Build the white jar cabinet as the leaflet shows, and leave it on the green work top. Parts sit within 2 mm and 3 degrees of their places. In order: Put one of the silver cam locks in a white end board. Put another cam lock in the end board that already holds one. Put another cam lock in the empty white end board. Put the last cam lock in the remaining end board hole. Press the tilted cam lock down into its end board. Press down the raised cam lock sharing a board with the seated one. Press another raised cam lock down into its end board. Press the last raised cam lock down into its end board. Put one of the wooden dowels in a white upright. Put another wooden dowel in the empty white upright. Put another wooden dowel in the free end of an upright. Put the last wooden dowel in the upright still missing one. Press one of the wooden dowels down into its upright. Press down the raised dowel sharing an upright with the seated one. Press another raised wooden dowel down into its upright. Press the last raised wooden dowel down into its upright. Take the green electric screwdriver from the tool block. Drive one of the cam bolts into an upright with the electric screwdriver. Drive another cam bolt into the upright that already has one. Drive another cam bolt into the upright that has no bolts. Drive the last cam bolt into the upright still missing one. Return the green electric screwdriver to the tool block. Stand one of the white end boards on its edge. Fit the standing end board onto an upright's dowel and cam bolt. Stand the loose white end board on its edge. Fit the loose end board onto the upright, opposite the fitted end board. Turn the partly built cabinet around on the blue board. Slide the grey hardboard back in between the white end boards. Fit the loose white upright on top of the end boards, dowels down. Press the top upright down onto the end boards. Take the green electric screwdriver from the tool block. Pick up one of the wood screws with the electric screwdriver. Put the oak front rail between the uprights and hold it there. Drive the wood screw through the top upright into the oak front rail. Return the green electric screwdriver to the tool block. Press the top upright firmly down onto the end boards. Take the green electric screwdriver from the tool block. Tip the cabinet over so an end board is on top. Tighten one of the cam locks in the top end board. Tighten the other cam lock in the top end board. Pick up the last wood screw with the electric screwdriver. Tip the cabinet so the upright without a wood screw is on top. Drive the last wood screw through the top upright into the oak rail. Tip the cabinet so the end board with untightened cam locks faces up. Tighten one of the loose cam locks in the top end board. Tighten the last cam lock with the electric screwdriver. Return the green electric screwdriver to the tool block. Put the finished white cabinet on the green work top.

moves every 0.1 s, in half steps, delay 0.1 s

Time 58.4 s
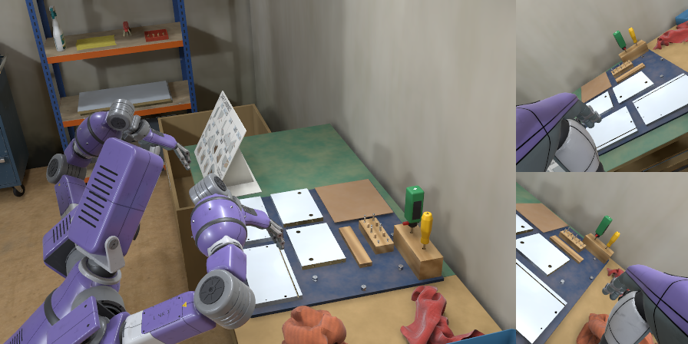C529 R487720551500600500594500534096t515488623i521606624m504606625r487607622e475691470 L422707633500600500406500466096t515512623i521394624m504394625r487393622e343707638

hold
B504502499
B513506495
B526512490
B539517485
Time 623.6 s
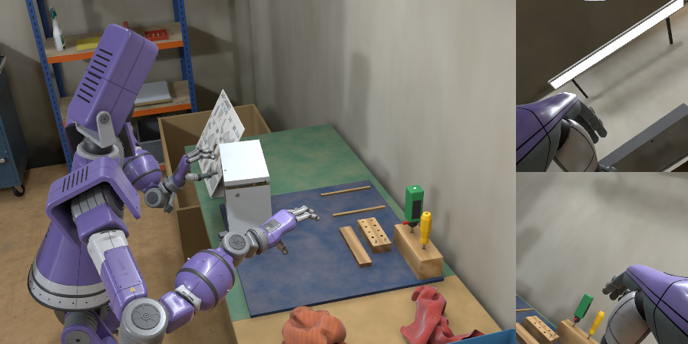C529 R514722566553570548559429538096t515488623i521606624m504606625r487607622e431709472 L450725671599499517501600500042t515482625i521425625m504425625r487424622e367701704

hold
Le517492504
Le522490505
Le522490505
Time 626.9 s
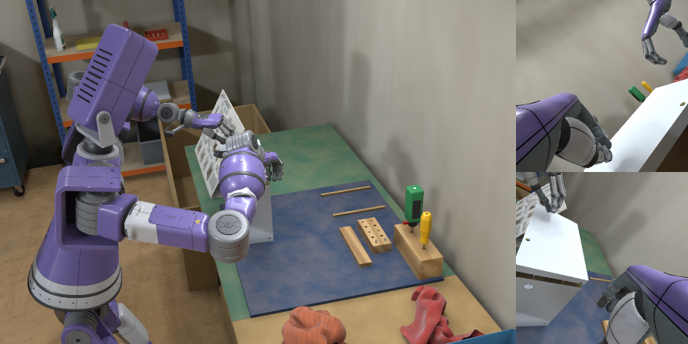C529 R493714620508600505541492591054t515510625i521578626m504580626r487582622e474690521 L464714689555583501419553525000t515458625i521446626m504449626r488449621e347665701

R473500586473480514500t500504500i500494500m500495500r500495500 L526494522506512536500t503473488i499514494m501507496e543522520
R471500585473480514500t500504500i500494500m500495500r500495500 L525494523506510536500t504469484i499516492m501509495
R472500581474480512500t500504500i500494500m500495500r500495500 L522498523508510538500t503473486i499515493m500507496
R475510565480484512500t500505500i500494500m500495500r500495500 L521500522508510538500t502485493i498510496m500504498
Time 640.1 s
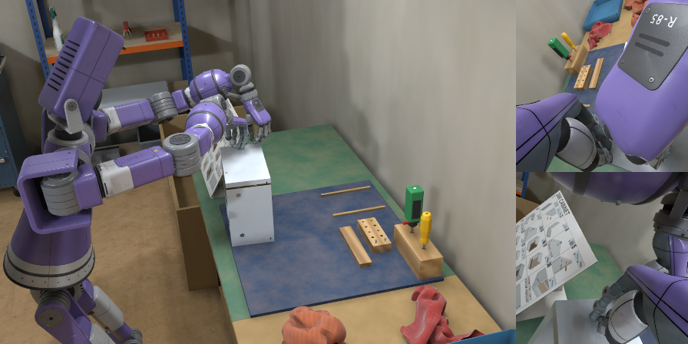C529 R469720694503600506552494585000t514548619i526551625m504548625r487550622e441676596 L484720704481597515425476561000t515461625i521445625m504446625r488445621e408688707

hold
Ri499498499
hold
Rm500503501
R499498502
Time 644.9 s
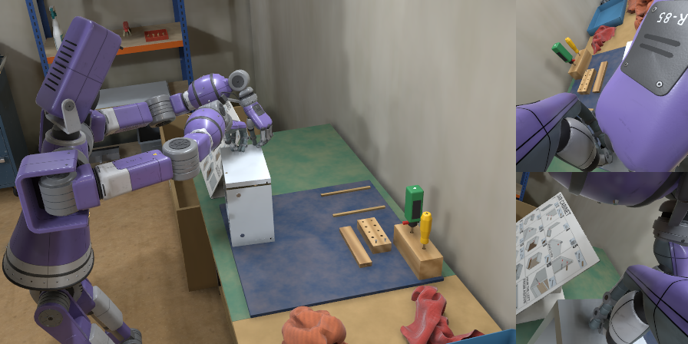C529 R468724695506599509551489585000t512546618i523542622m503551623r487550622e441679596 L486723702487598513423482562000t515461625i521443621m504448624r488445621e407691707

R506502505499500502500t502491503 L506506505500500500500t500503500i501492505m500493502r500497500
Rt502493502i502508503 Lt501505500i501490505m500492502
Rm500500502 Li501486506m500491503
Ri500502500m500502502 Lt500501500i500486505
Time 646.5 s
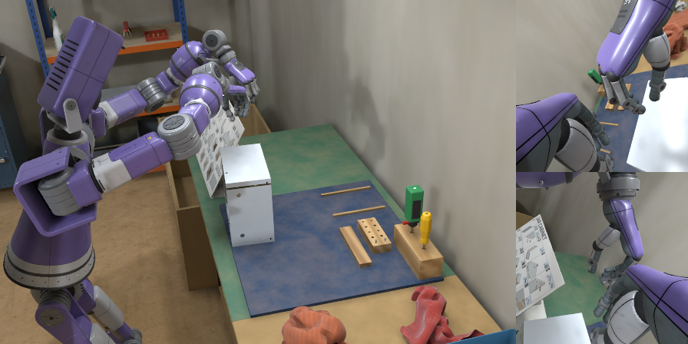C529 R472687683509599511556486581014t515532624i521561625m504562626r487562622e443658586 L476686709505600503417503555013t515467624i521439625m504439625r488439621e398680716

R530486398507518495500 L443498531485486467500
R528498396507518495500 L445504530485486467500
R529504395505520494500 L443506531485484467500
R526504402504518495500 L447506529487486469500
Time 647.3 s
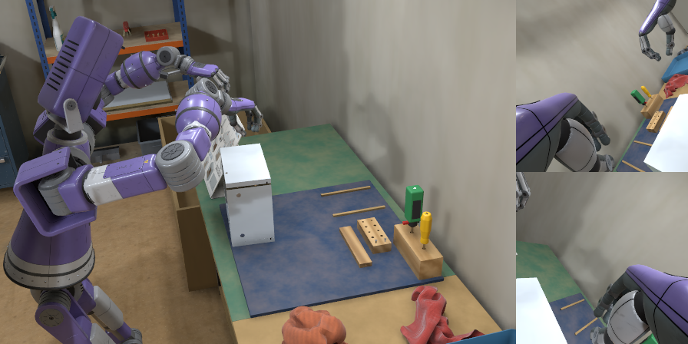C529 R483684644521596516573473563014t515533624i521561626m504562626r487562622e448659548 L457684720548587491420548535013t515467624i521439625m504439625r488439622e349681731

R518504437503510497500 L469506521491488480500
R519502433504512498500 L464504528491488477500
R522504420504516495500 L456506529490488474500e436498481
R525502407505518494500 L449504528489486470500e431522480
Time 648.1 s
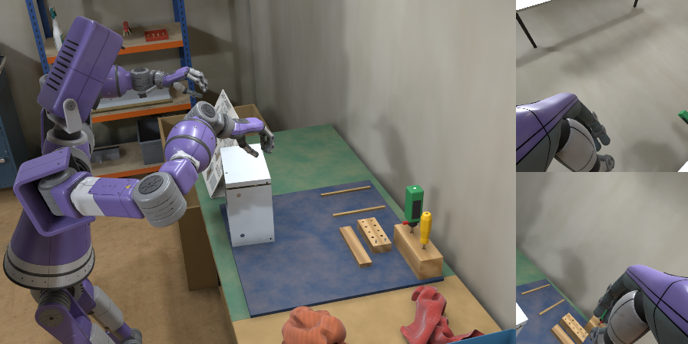C529 R492684610532593517582464545014t515533624i521561626m504562626r487562622e439663520 L439684730580560492441580512013t515467624i521439625m504439625r488439622e317671722

R507502472501506498500 L461508522490490474500e463572475
L473506514493492484500
L486504507496496492500
hold
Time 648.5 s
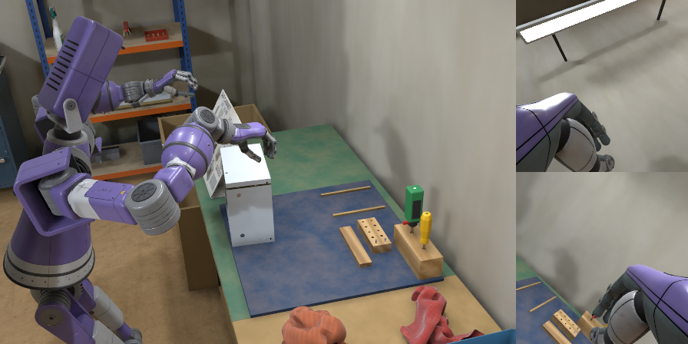C529 R494684605534593517583462541014t515533624i521561626m504562626r487562622e436665515 L432684734589545495455589503013t515467624i521439625m504439625r488439621e309686717

L502500501500500500500
hold
B502499500
B508495500
B519488501
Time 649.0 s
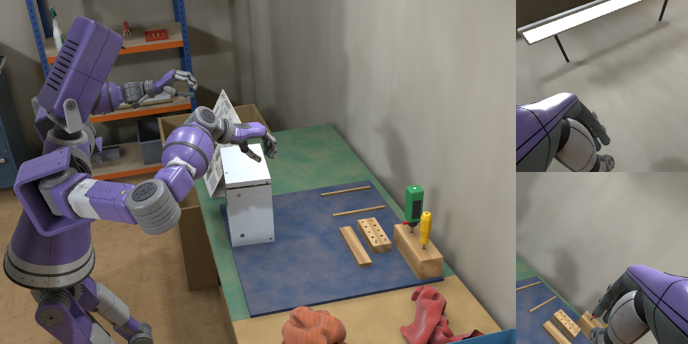C529 R494684605534593517583462542014t515533624i521561626m504562626r487562622e437665515 L432684734590544495456590503013t515467624i521439625m504439625r488439622e309687717

B532480501
B543472501
B549468501
B551466502
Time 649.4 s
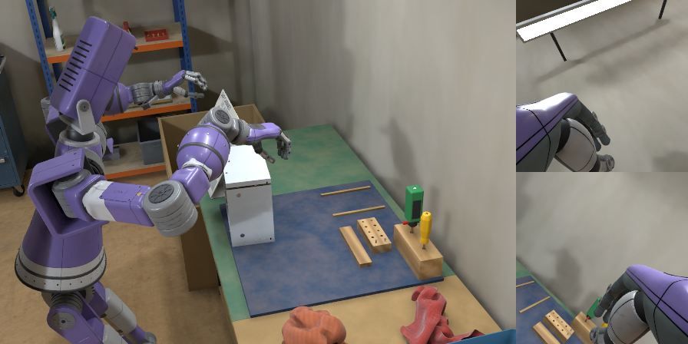C529 R503683602534593517583462542014t515533624i521561626m504562626r487562622e450665511 L441684731590544495456590503013t515467624i521439625m504439625r488439622e322687712

B550468502
B546471501
B539475501
L499502502 B529481501
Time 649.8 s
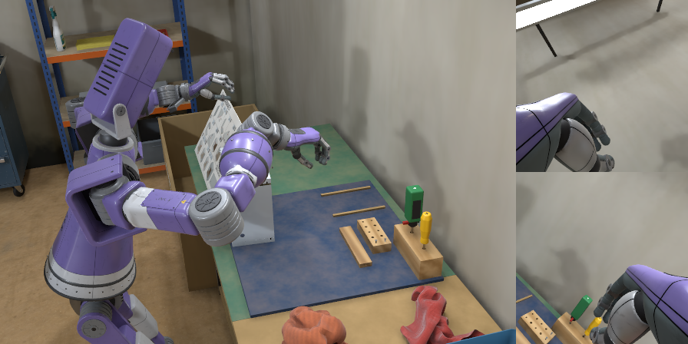C529 R530684592533593517583463542014t515533624i521561626m504562626r487562622e474665502 L468684720589544496456590503013t515467624i521439625m504439625r488439622e345687702

B517489501
hold
hold
hold
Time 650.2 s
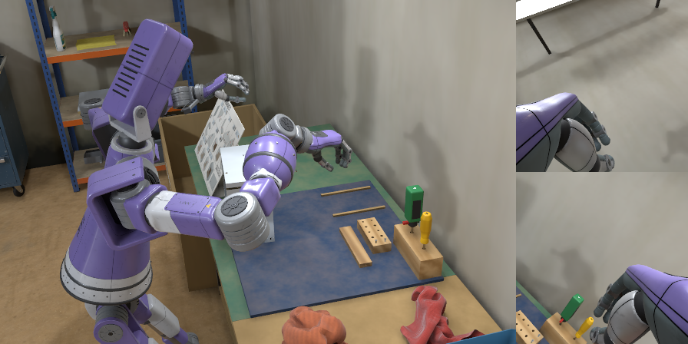C529 R541684588533593517583463542014t515533624i521561626m504562626r487562622e484665498 L478684717589545496455589503013t515467624i521439625m504439625r488439622e354687699

hold
hold
hold
hold
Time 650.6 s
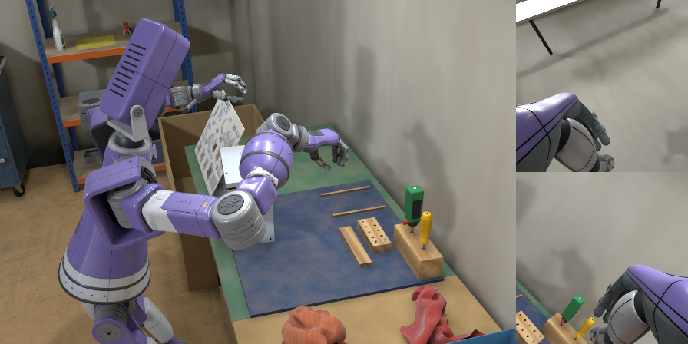C529 R539684589533593517583463542014t515533624i521561626m504562626r487562622e483665499 L476684717589544496456590502013t515467624i521439625m504439625r488439622e353687699

hold
hold
hold
R500504500 L500504500
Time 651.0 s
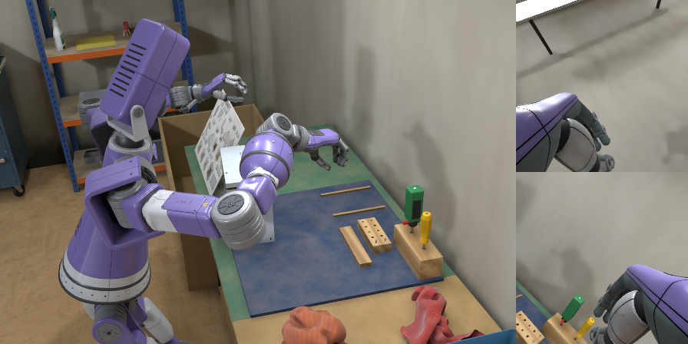C529 R539684589533593517582463542014t515533624i521561626m504562626r487562622e483665499 L476684717590544496456590502013t515467624i521439625m504439625r488439622e353687699

R502516501499500502500e510532503 L502514501499500502500e503498500
R504532501e522562505 L503530503e504500498
R504548501500500503500e528584507 L506542499500500503500e505510497
R503552500e526588506 L503548500e505520494
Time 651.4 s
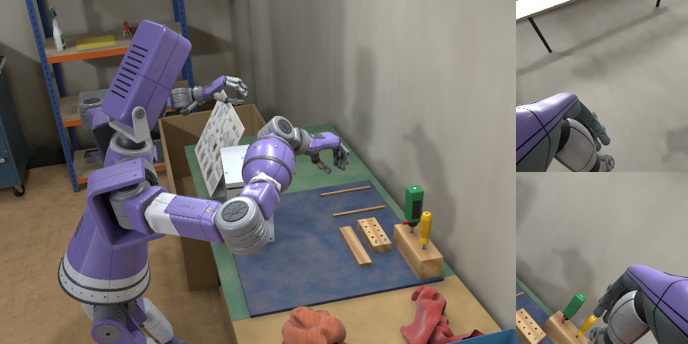C529 R540688589532593517583464543014t515533624i521561626m504562626r487562622e485671499 L477688717589545496455589502013t515467624i521439625m504439625r488439622e354687699

R500550500500500500500e523588506 L500550500500500500500e505524494
R497550500e522582508 L497550500e505526494
R500540500e519570508 L498540499e502526494
R500534500e516558506 L500534500e502524494
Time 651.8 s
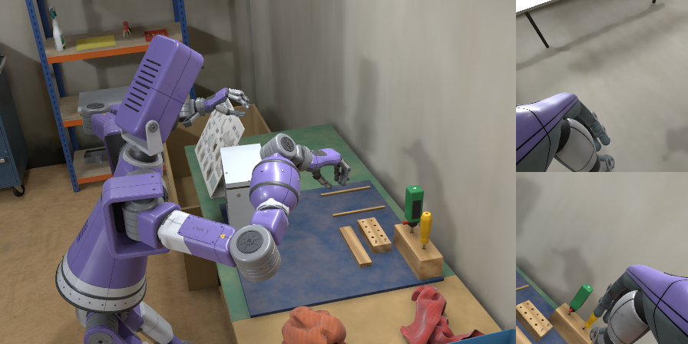C529 R540699589531593517583464543014t515533624i521561626m504562626r487562622e490690501 L477699717588546496454589502013t515467624i521439625m504439625r488439622e355691698

R500538500e516562508 L499538502e504528495
R497536500e515560507 L500538500e504528495
R497534500e514558509 L498536499e504526495
R500540500e512562507 L498540499e504526495
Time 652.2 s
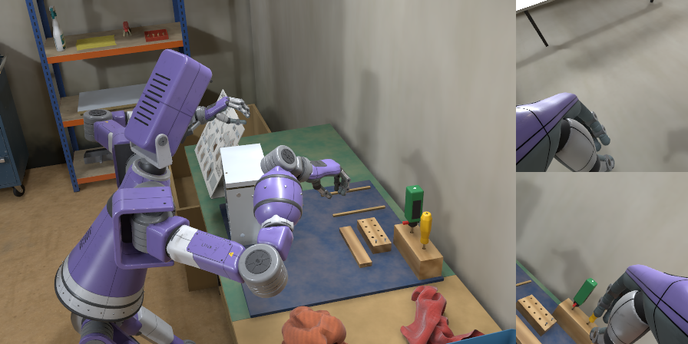C529 R540707589532593517583464543014t515533624i521561626m504562626r487562622e494702502 L477707717589546496454589502013t515467624i521439625m504439625r488439622e356697697

R500536500501500498500e511556509 L500536500500500497500e504524495
R500538500e511558509 L500538500e505526497
R499540502e512564510 L500542500e505528497
R500542500e511564512 L499542502e505528497
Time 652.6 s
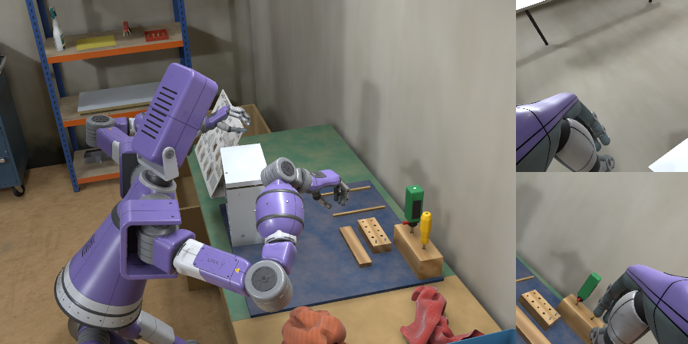C529 R540715589532593517583464542014t515533624i521561626m504562626r487562622e496715504 L477715717589546496455589502013t515467624i521439625m504439625r488439621e357702696

R498538499e511560512 L499542502501500498500e505524497
R498540499498500499500e510562513 L498540499e505522497
R499536502e510562516 L498536499e505518497
R500524500e511552517 L500524500e505508497
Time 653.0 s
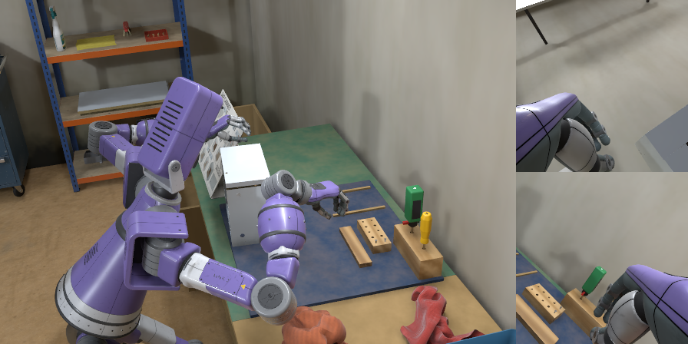C529 R540722589532593517583463542014t515533624i521561626m504562626r487562622e498728506 L477723717589545496455589502013t515467624i521439625m504439625r488439622e358708695

R500512500501500498500e508536515 L500514500e507496498
Re505518509 Le501492498
hold
R500502500
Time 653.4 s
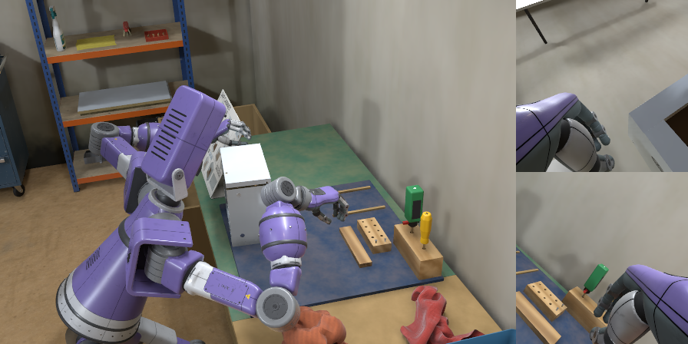C529 R539727589533593517582462542014t515533624i521561626m504562626r487562622e500736509 L476727717589545496455589503013t515467624i521439625m504439625r488439622e359708694

hold
Rt500499501i500501500r500501500
R506502505495498496500t500493501i500506500m500506500r500507500
R515504513488496490500t500488501i500512500m500512500r500512500
R526506522482494485500t500484500i500516500m500516500r500512500
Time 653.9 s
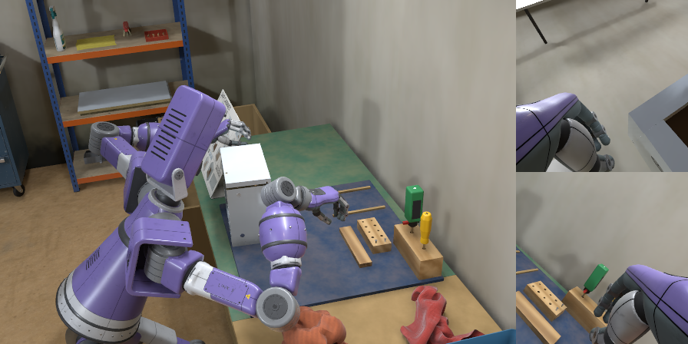C529 R540727589534592516582462543017t515531625i521563626m504563626r487563622e500736510 L476727717589545496455589503013t515467624i521439625m504439625r488439621e359708695

R534506528478490479500t500482500i500518500m500518500r500514500
R537506531474488475500t500481500i500518500m500518500r500516500
R537506531474488475500t500482500i500517500m500517500r500519500
R540508531474488475500m500512499r500515500
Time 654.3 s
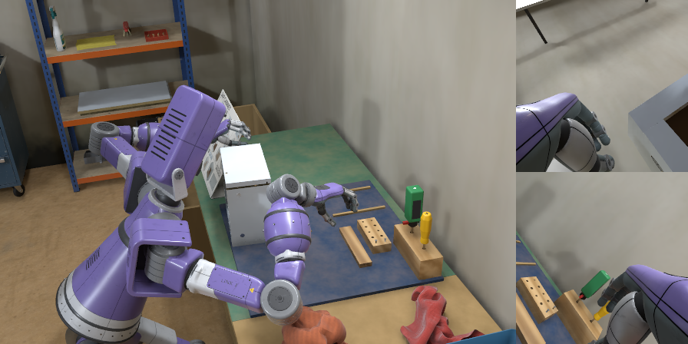C529 R546727593544589507575459553052t515514625i521581626m504581626r487578622e503735515 L476727717589545496455589502013t515467624i521439625m504439625r488439622e359708695

R540508531472488474500
R538508529474488475500
R540508531475488474500
R540508531475488474500
